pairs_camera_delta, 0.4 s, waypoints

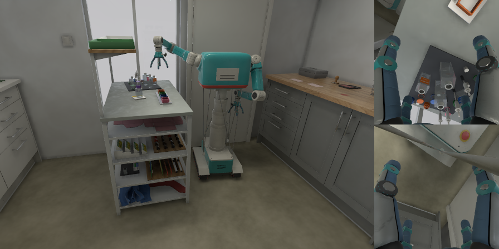R 515 -129 2159, -2 91 41, 10 -41 91, 126, tips 0 -73 123, 72 0 123, 0 72 123, -72 0 123. L -246 -512 1807, -2 91 42, 4 42 -90, 126, tips 0 73 123, 73 0 123, 0 -73 123, -73 0 123. Base. Camera 1356, 2 -91 -42

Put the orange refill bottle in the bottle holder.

R: position x=+0 y=+0 z=-1 rotation rx=+0.1 ry=+0.0 rz=+0.0 | L: position x=+0 y=+0 z=-1 rotation rx=+0.1 ry=+0.0 rz=+0.0 | base forward=+58 left=+0 turn_left=+0.0
